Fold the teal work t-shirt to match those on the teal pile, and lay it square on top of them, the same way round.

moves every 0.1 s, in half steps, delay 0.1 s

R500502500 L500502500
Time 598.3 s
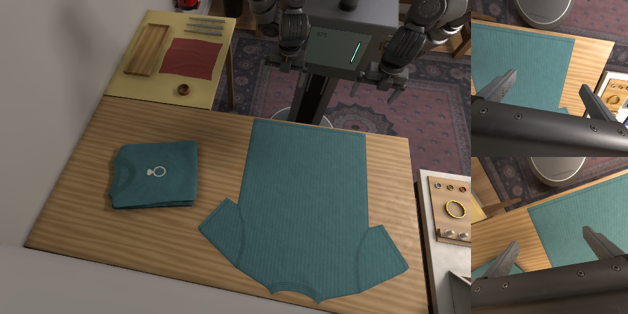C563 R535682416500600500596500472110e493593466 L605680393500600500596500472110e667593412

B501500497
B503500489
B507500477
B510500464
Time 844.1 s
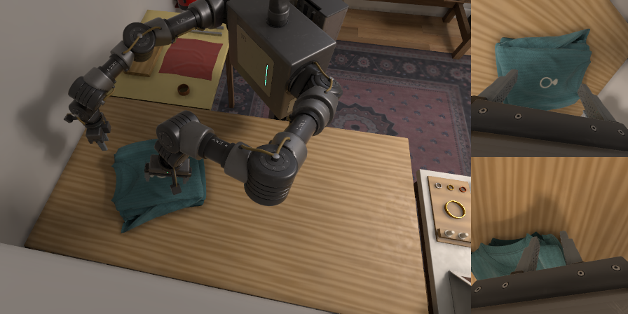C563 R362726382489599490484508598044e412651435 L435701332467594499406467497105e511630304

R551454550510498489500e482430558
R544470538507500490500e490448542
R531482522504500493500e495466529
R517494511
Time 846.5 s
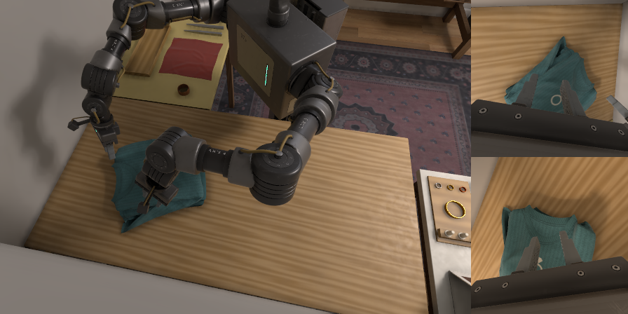C563 R378711359483592464439519577035e410637443 L427696313461592494423471556040e513628303

R506502443493480514500 L482498473483530503500
R506504443493480514500 L481498475483532503500
R509504442492480516500 L479498476483532503500e498486508
R508504444492480516500 L475498479483534503500
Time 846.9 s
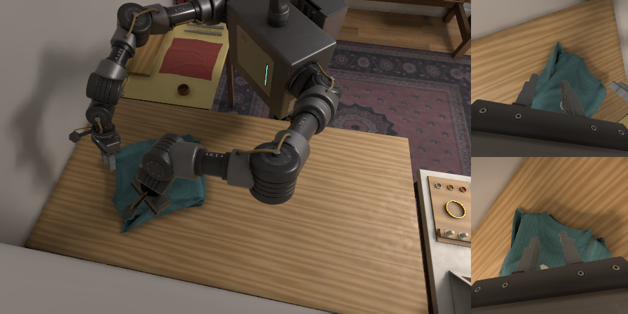C563 R380711348480588457427516567035e413639437 L423695307458591493438477575040e513628304

R506504443494480517500 L474498480481534502500
R505506445495480515500 L474500480483534503500
R507508445495482515500 L472500479482534504500
R507506450496484513500 L476502481483532503500
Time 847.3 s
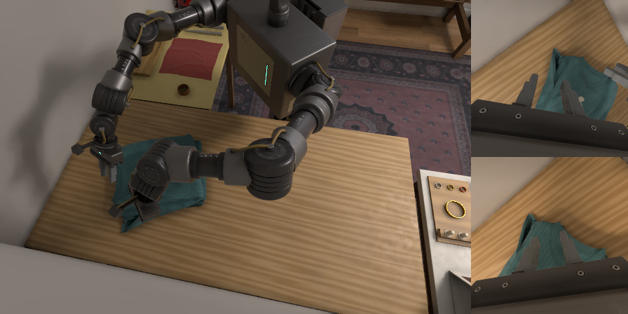C563 R381712337477584451417510555035e418643430 L418695303455589492458486590040e511627306

R507506454496484512500 L478500487483528503500
R505506462498486513500 L479500489486524502500
R504506470497490510500 L482502491487520503500
R504504475498492508500 L486502493492516503500
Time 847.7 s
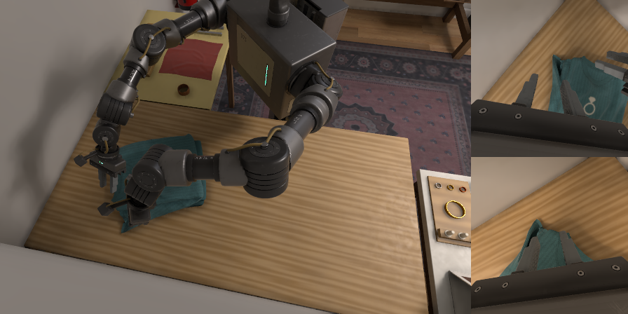C563 R382713328475581447411503546035e424647423 L413695300452587491476496597040e508627307

R501506480499494506500 L489502495493512501500
R502504487 L495500497496508500500
hold
hold
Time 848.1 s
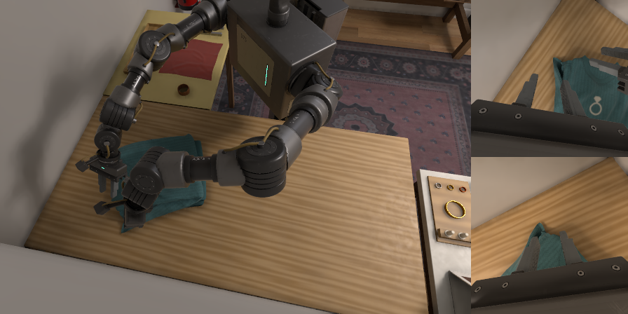C563 R383713324475580445410501543035e427650420 L411695299451587492483500599040e507627308

hold
L500502500
R500506500 L500508500
R500518500e499506502 L500520500e501510503
R500536500e499524502 L500536500e501526503
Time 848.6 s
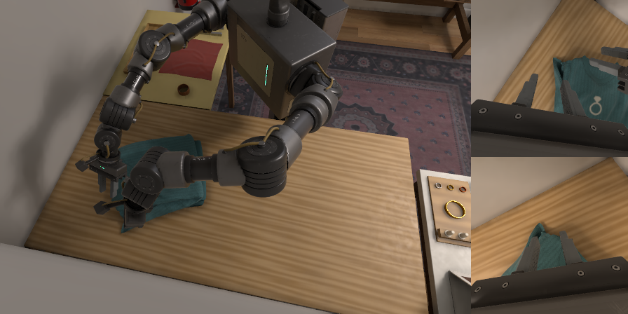C563 R383713324475580445410501543035e427650420 L411695299451587492483500599040e507627308

R502550501e499538502 L500550500e502540501
R500554500e499542502 L500552500e500542500
R499552502e499540502 L500552500e502542501
R500548500e500540500 L500548500e501540503
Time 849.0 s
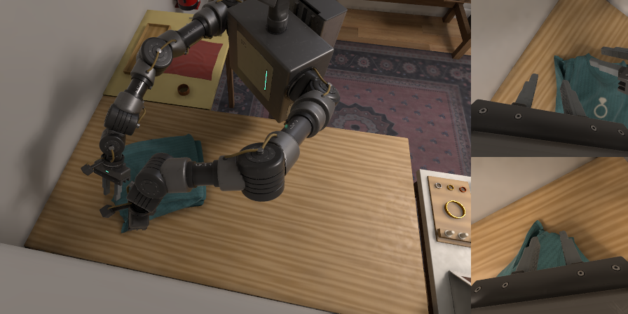C563 R383722324475580445410501543035e427657420 L411703299451587492483500599040e507635307

R500544500e500538500 L499544502e501538503
R500544500e500538500 L499542502e502538501
R500534500e499530502 L500534500e503532504
R500520500e501516503 L501520498e503518504
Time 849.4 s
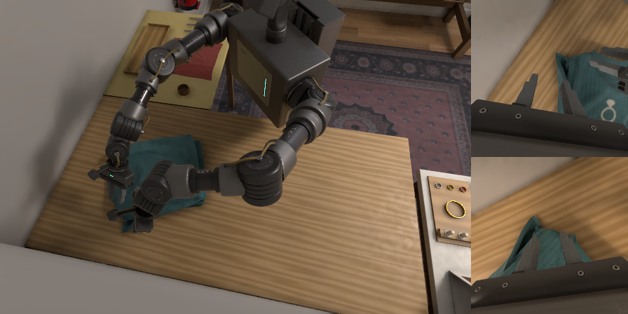C563 R383730324475580445410501543035e427666420 L411711299451587492483500599040e507644307

Le503506504
L501500503
hold
hold
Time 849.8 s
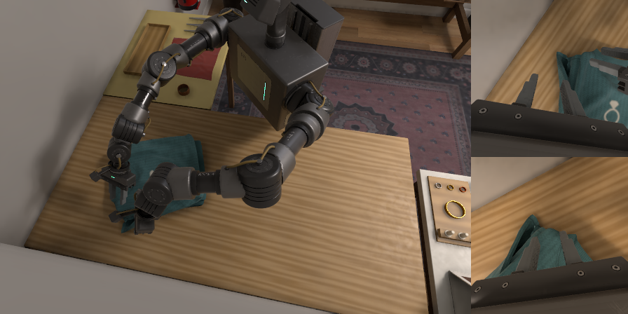C563 R383733324474580445410501543035e427669420 L411714299451587491483500599040e507647308

hold
R500504500
R501508498
R501512498
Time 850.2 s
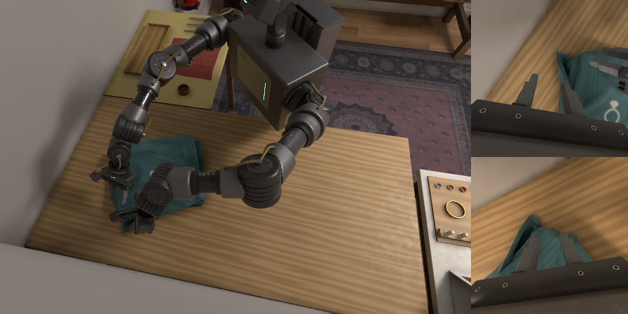C563 R383733324474580445410501543035e427669420 L411715299451587492483500599040e507647308

R502514496
R499514497
R502514496
R501514498
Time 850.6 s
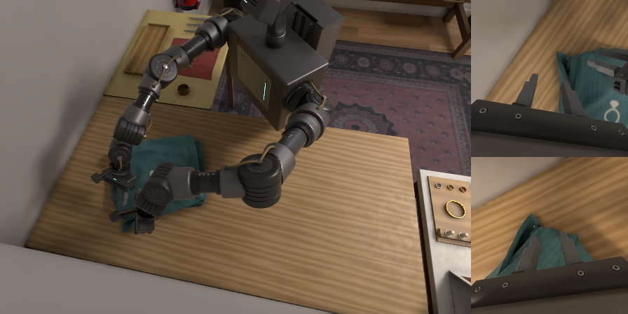C563 R383735324475580445410501543035e428671419 L411715299451587492483500599040e507647308

R502514496
R499514497
R501514498499498502500
R500512500
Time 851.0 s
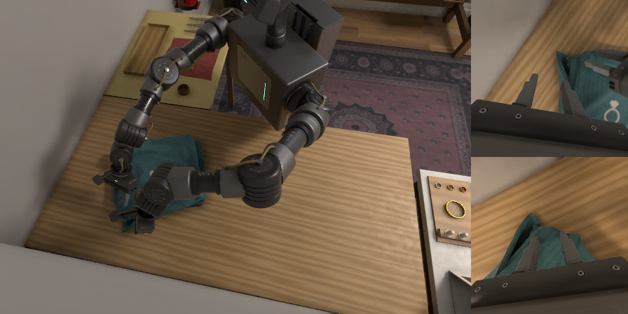C563 R383738323475580445410501543035e429673418 L411715299451587492483500599040e507647308

R499514502500500500500
R499514502
R500514500
R500514500
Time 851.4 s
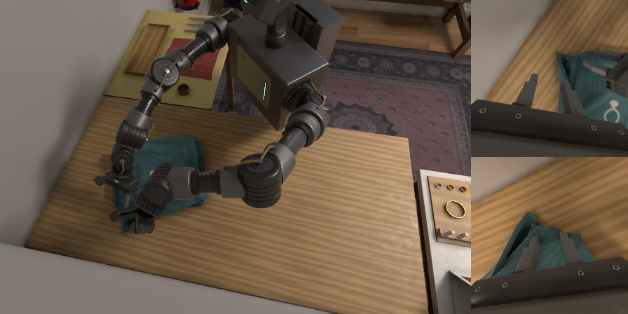C563 R383740323474579445410501543035e428675418 L411715299451587492483500599040e507647308

R500514500
R499514502
R500514500
R500502500
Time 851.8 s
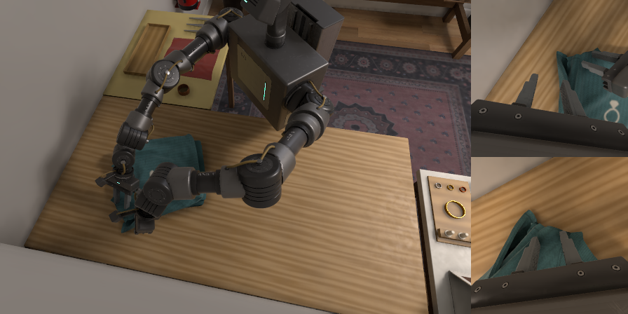C563 R383742323474579445410501543035e428676418 L411714299451587492483500599040e507647308

R500500500
hold
hold
hold
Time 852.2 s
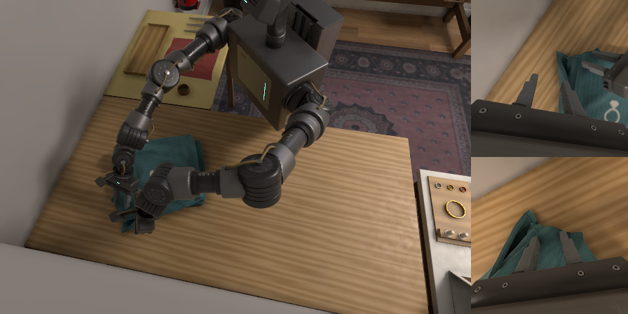C563 R383742323475579445410501543035e428676418 L411715299451587492483500599040e507647308

hold
R500506500499496497500
R499506502496494494500
R499506502496494494500
